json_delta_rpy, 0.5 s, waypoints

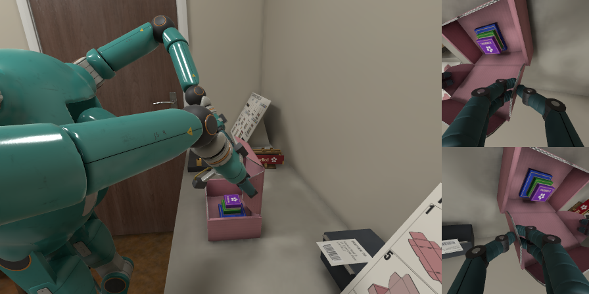R 532 -175 153, 49 43 -76, -35 90 28, 0, tips 0 -7 144, 12 6 146, -12 8 146. L 530 44 155, 50 -41 -76, 33 90 -27, 0, tips 0 8 144, 12 -4 146, -12 -7 146. Base. Camera 430 -646 425, 8 94 -33, 100 -9 -2

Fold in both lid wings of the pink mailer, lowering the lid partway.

{"right": {"position": {"x": -5.9, "y": 9.1, "z": -5.9}, "rotation": {"roll": 3.3, "pitch": -3.0, "yaw": -12.9}, "thumb": {"thumb_x": 0.0, "thumb_y": 21.0, "thumb_z": -11.0}, "index": {"index_x": 0.0, "index_y": -19.7, "index_z": -10.6}, "middle": {"middle_x": 0.0, "middle_y": -20.9, "middle_z": -11.0}}, "left": {"position": {"x": -7.1, "y": -11.6, "z": -3.9}, "rotation": {"roll": -3.8, "pitch": -3.2, "yaw": 12.6}, "thumb": {"thumb_x": 0.0, "thumb_y": -23.3, "thumb_z": -13.3}, "index": {"index_x": 0.0, "index_y": 19.6, "index_z": -10.7}, "middle": {"middle_x": 0.0, "middle_y": 18.4, "middle_z": -9.6}}, "base": {"forward": 0.0, "left": -0.1, "turn_left": 0.0}}
